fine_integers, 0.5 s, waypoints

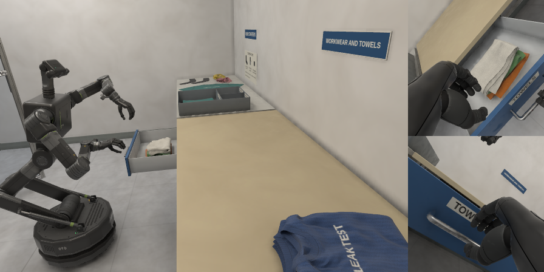R 421 15 726, 74 0 -67, 67 0 74, 31, tips 15 24 124, 21 69 125, 4 70 125, -12 70 122, -28 72 109. L 475 103 913, 5 -2 -100, -94 34 -5, 30, tips 15 -25 124, 21 -69 125, 4 -69 125, -12 -69 121, -28 -71 109. Base. Camera 821 -1709 1458, 9 92 -37, 99 -12 -6
42103,1540,72573,17230,17303,7698,3112,1530,2351,12427,2112,6937,12531,379,6988,12511,-1242,7047,12164,-2782,7212,10939,47516,10269,91339,-17924,25446,-693,2950,1507,-2482,12433,2063,-6924,12508,373,-6941,12533,-1226,-6929,12139,-2807,-7089,10936,0,0,0

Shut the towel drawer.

43222,1404,71703,17241,17308,7679,2976,1568,2428,12428,2109,6935,12533,381,6992,12508,-1219,6962,12140,-2789,7142,10941,47541,10204,91267,-17924,25446,-683,3017,1587,-2458,12436,2084,-6959,12577,375,-7036,12527,-1205,-6975,12134,-2775,-7077,10954,7,-4,-1
